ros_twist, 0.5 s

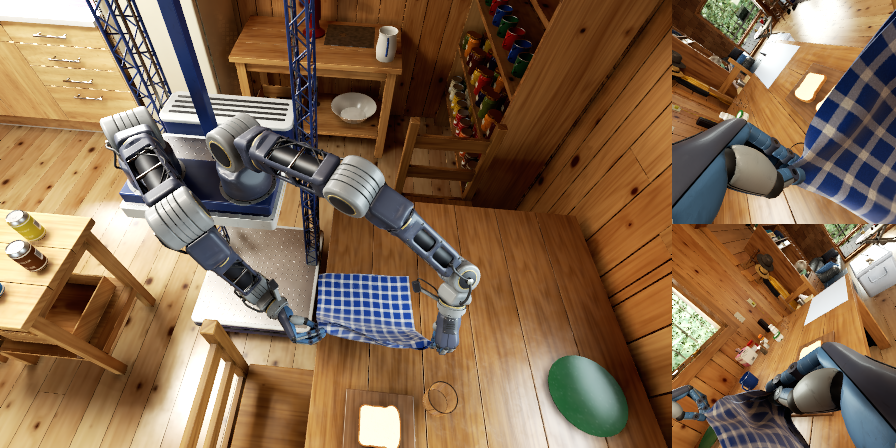R 565 389 239, -5 100 0, 98 5 -18, 0, tips 9 37 104, 18 40 105, 3 46 107, -11 38 102. L 565 683 223, 0 0 -100, -100 1 0, 0, tips 13 -31 104, 18 -44 106, 4 -41 106, -10 -38 102. Camera 866 434 1116, -59 -3 -81, -9 100 2

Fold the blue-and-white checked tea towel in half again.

right_twist: {linear: {x: 0.028, y: 0.002, z: 0.034}, angular: {x: 0.01, y: -0.15, z: 0.02}}
right_gripper: {position: 0.000}
right_thumb: {thumb_x: -0.002, thumb_y: -0.001, thumb_z: 0.001}
right_index: {index_x: 0.000, index_y: 0.000, index_z: 0.000}
right_middle: {middle_x: 0.000, middle_y: 0.000, middle_z: 0.000}
right_ring: {ring_x: 0.000, ring_y: 0.000, ring_z: 0.000}
left_twist: {linear: {x: 0.024, y: 0.002, z: 0.032}, angular: {x: 0.00, y: 0.00, z: 0.00}}
left_gripper: {position: 0.000}
left_thumb: {thumb_x: 0.000, thumb_y: 0.000, thumb_z: 0.000}
left_index: {index_x: 0.000, index_y: 0.000, index_z: 0.000}
left_middle: {middle_x: 0.000, middle_y: 0.000, middle_z: 0.000}
left_ring: {ring_x: 0.000, ring_y: 0.000, ring_z: 0.000}
